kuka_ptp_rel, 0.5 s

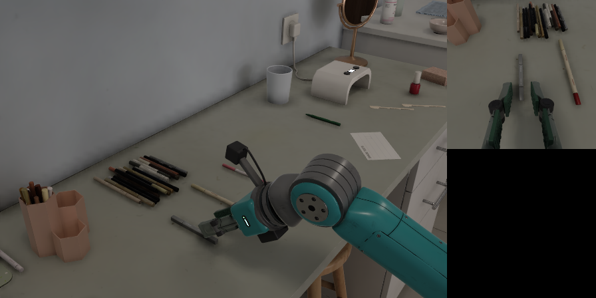R joints -11 1 113 -7 -63 8, 900 92 44, 78 4 -62, 6 -100 0, 28. Camera 482 538 533, 58 -65 -50, -74 -67 0

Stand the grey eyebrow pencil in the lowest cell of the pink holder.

PTP_REL {A1 0.00, A2 0.45, A3 -2.51, A4 -0.38, A5 2.22, A6 0.87}
